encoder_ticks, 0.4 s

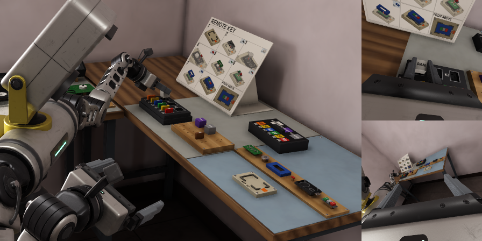R joints 26 48 36 122 -57 89 7, 327 -263 289, 38 91 -15, 83 -41 -36, 110. L joints -4 65 82 46 -128 69 -46, 217 880 71, 67 50 -55, 60 -80 0, 27. Torso joints 221. Base. Camera 502 -1175 792, -10 92 -37, 99 13 7
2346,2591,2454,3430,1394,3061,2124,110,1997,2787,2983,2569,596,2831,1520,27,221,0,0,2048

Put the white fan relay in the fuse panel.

2348,2592,2451,3431,1393,3058,2125,110,1999,2767,2972,2555,604,2806,1498,0,221,0,0,2048
